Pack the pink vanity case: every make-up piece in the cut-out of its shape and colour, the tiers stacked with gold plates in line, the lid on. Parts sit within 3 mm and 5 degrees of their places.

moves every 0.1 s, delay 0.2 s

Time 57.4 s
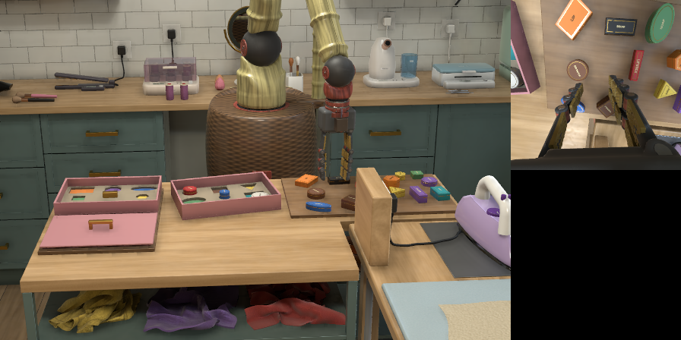C519 R560681761499600500597501523049e531535826

R557499500
R557499501499501499500
R556499501
R557498500
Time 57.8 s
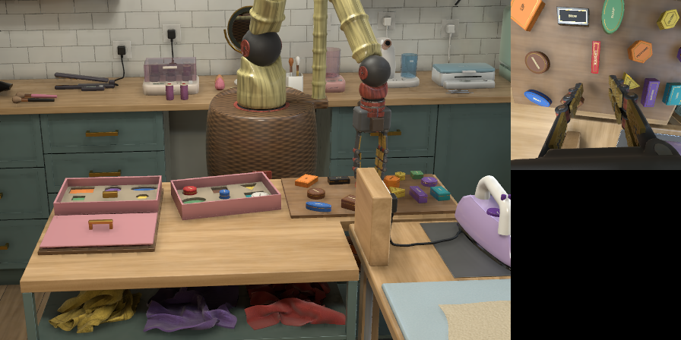C519 R584681761499600500598501522049e543540825

R556499500
R557500500
R556500501
R551502501500501499500
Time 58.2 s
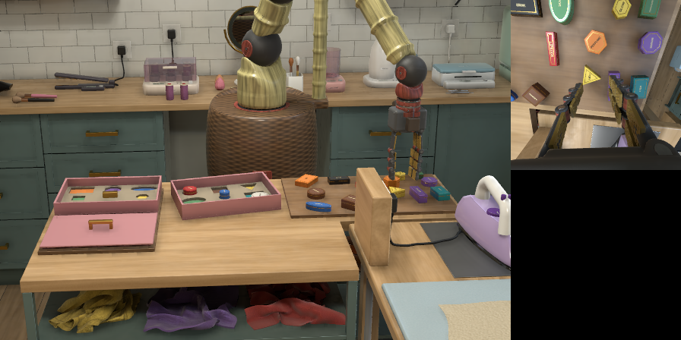C519 R608681761499600500598501522049e555546824

R544504501
R531507501
R518508501
R507505501
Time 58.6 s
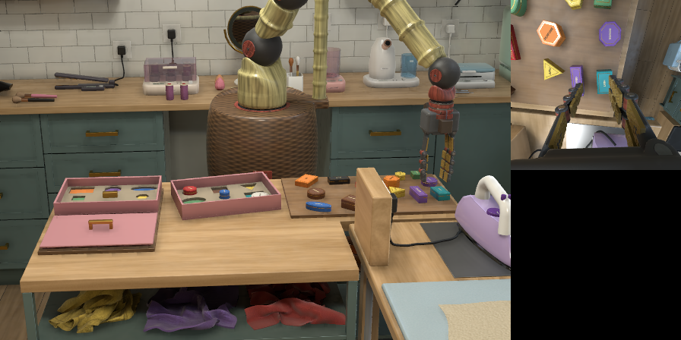C519 R626684762499600500598501521049e565554823

hold
hold
hold
hold
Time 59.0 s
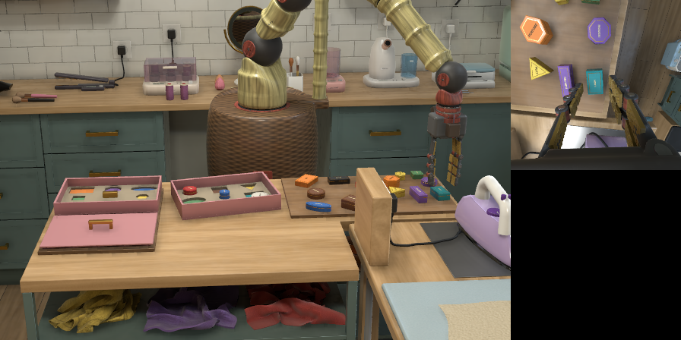C519 R628685762500600500598500521049e567555822

R498505501
R498512501
R497515501
R499511501500499499480
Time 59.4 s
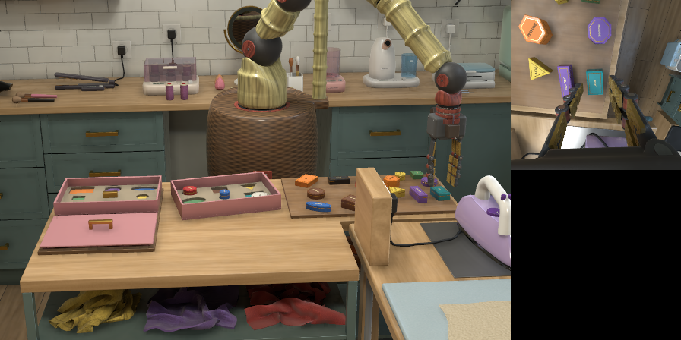C519 R628688762500600500598500521049e567557822

R499506501
R499503501
hold
hold
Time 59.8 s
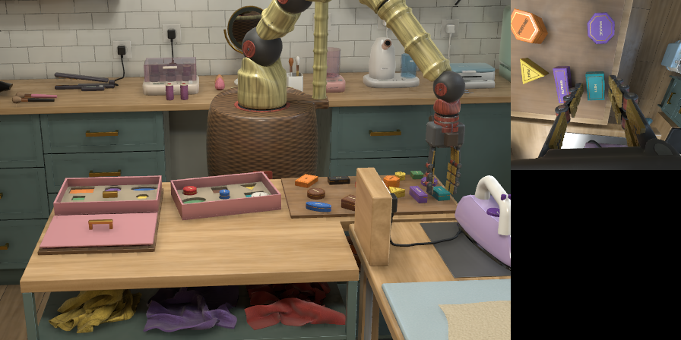C519 R628692762500600500598500522044e568559820

hold
R499498502500500500493
hold
hold
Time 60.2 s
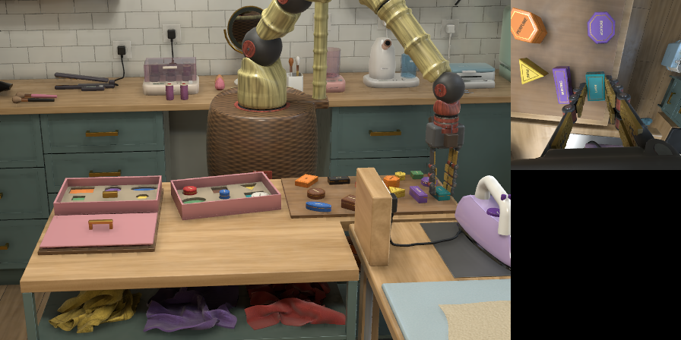C519 R628692762500600500598500522033e568559820

hold
R498489501
R495480501
R483470501499501500500
R467469502500503500500
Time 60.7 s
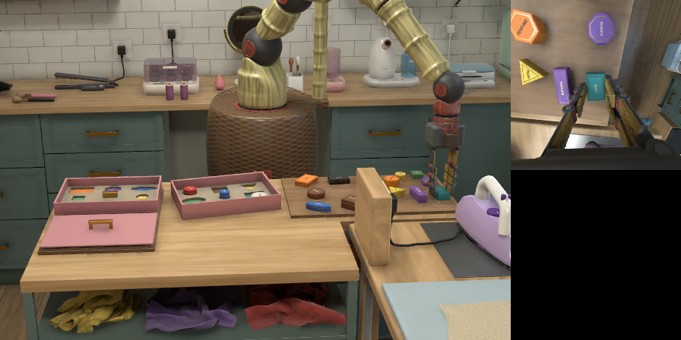C519 R628690762500600500598500522033e567557821

R453474503500506500500
R445484503501509501500
R442494503501513501500
R442497503501518501500
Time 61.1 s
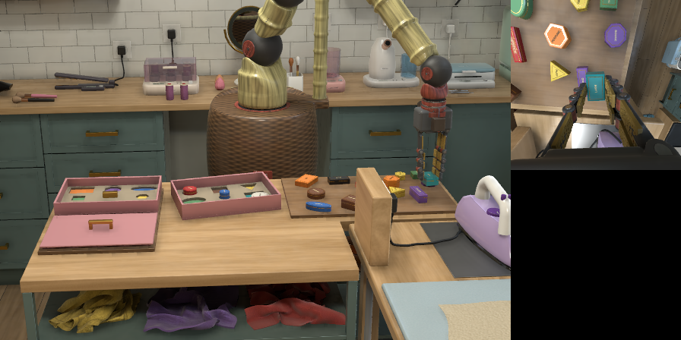C519 R614680762501600499599499516033e555545825

R442500504500522501500
R442499504500525501500
R441499504500526501500
R441499503500527501500
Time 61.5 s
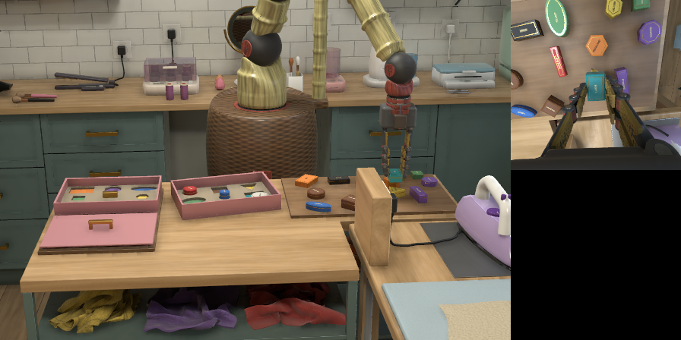C519 R590680763501600500599499490033e543539827

R441500503500527501500
R442500503500527501500
R442499504500527501500
R442499504500527501500
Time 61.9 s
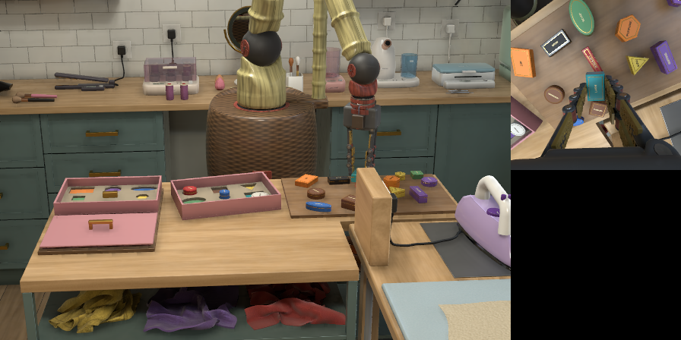C519 R567680764501600500589499454033e531534828

R441500503500527501500
R441500503500526501500
R442500503500526501500
R442500504500525501500
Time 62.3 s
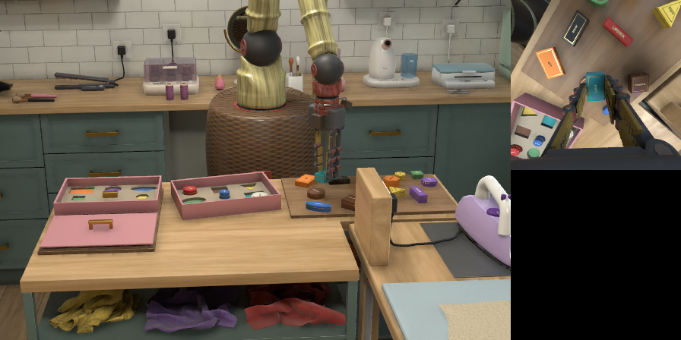C519 R543681764501600500565499424033e520532830

R442499503500522501500
R442500503500518501500
R446500502500514501500
R452500502500510502500
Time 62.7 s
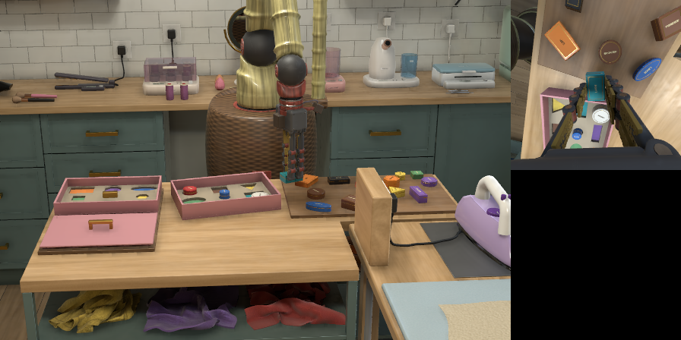C519 R520681765501600500537499407033e509530831

R464499502500506502500
R475499502
R487499501
hold
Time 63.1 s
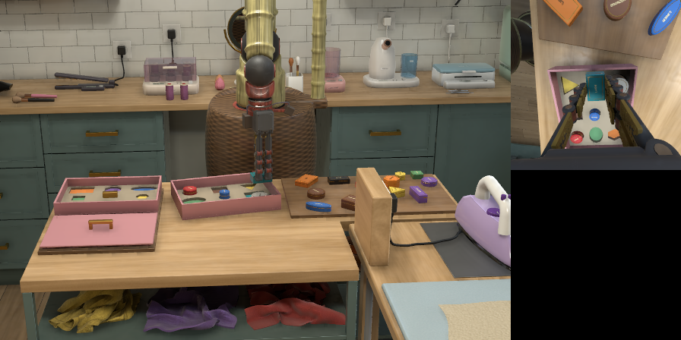C519 R502682766501600500524500403033e503530831

hold
hold
R500498501
R500503501
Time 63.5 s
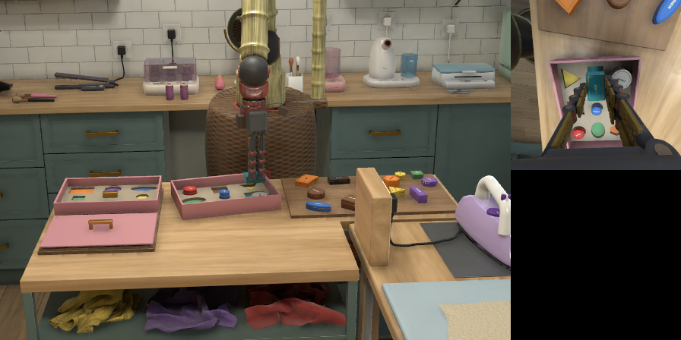C519 R500682766500600500525500403033e503530830

R500512502
R500519502
R500520502
R499516501
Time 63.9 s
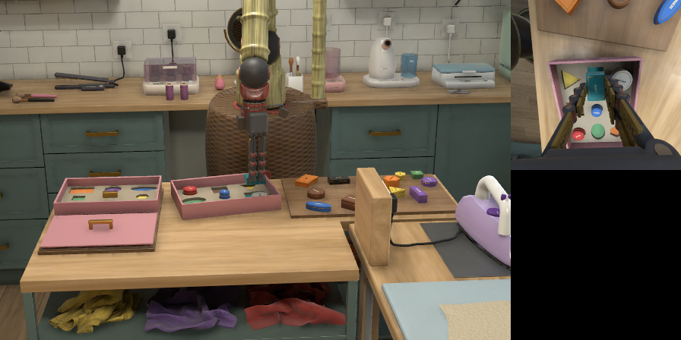C519 R500685766500600500525500403033e503533827

R499511501
R499506502
R500504501
R500502501500500499510
